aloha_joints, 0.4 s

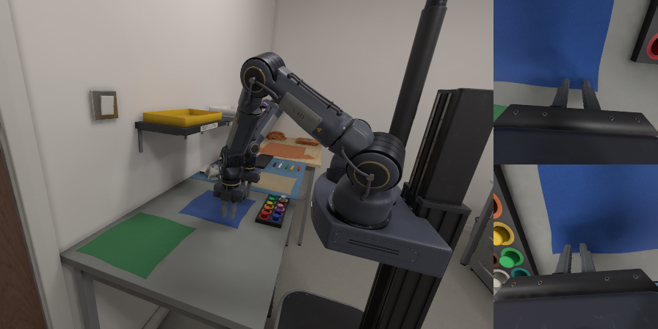R joints 5 59 12 100 -57 37 -37, 466 -133 33, 0 0 -100, 100 0 0, 14. L joints -14 62 -1 96 -37 32 -44, 466 69 33, 0 0 -100, -100 1 0, 22. Torso joints 538. Base. Camera 201 780 480, 27 -91 -31, -95 -31 8
[-0.240, 1.085, -0.018, 1.676, -0.653, 0.559, -0.760, 0.20, 0.085, 1.029, 0.218, 1.739, -0.999, 0.652, -0.650, 0.13, 0.538, 0.000, 0.000, 0.000]

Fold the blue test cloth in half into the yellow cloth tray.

[-0.171, 1.159, 0.042, 1.441, -0.617, 0.706, -0.882, 0.43, 0.126, 1.105, 0.273, 1.512, -0.922, 0.777, -0.818, 0.42, 0.538, 0.000, 0.000, 0.000]
